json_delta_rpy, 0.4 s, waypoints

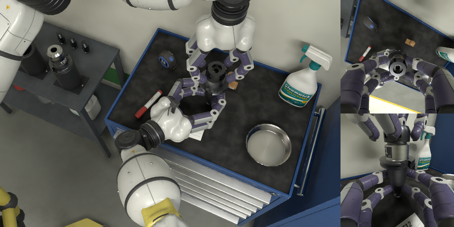R 816 319 1035, 93 34 -16, 34 -94 0, 52, tips 30 -38 234, 29 40 234, -29 31 233, -29 -29 232. L 824 323 1180, 0 0 -100, 94 -33 -1, 56, tips 29 41 235, 29 -41 235, -29 -41 234, -29 41 234. Camera 512 -135 1987, 14 41 -90, 94 -35 -1

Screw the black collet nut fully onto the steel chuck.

{"right": {"position": {"x": -0.4, "y": -0.1, "z": 0.2}, "rotation": {"roll": 0.3, "pitch": -0.4, "yaw": 0.0}, "grip": 0.19, "thumb": {"thumb_x": -0.1, "thumb_y": 29.2, "thumb_z": -10.5}, "index": {"index_x": 0.0, "index_y": -42.5, "index_z": -16.5}, "middle": {"middle_x": 0.0, "middle_y": -29.0, "middle_z": -10.3}, "ring": {"ring_x": 0.0, "ring_y": 29.9, "ring_z": -12.0}}, "left": {"position": {"x": 0.4, "y": -0.1, "z": -0.1}, "rotation": {"roll": 0.0, "pitch": 0.0, "yaw": 43.9}, "thumb": {"thumb_x": 0.0, "thumb_y": -0.2, "thumb_z": -0.1}, "index": {"index_x": 0.0, "index_y": 0.1, "index_z": 0.1}, "middle": {"middle_x": 0.0, "middle_y": 0.2, "middle_z": 0.0}, "ring": {"ring_x": 0.0, "ring_y": -0.1, "ring_z": 0.1}}}
